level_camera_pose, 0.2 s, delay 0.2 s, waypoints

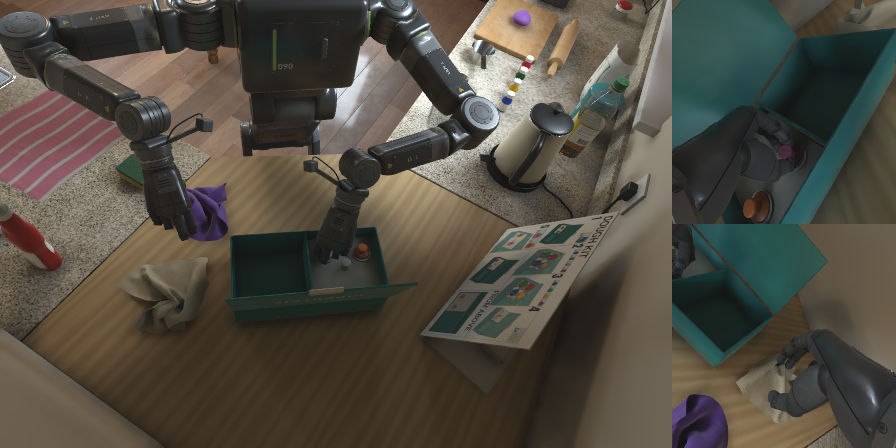R -217 805 483, 0 100 0, 39 0 -92, 40, tips 15 20 124, 24 74 125, 6 75 125, -10 40 66, -21 39 60. L 87 899 482, 0 100 -1, 35 1 94, 9, tips 15 -33 125, 24 -57 126, 6 -57 125, -10 -42 59, -22 -40 54. Base. Camera 988, 10 85 52, 99 -12 0
R446701371500600500539500408040t500500500i500500500m500500500r500500500l500500500 L522725371500600499535501594009t500500500i500500500m500500500r500500500l500500500 B500500500

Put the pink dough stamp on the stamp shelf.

R446701371500600500540500408040t500501500l500500501 L522725371500600500536500593008l501500499 B500500501
